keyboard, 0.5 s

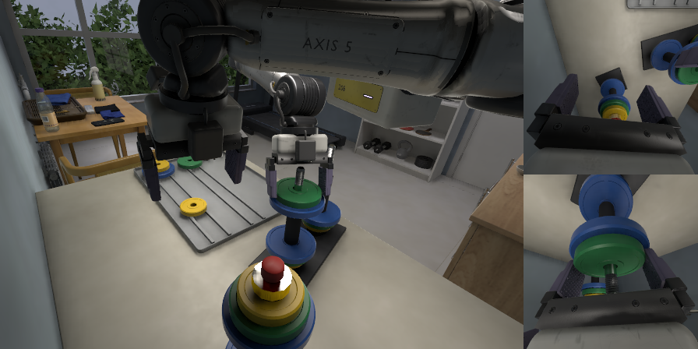R 86 265 435, 6 93 -37, 99 0 16, 94. L -76 171 301, -8 99 15, 88 0 48, 94. Base. Camera 479, 3 48 88, 100 -6 0

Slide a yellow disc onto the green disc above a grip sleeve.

R> r12
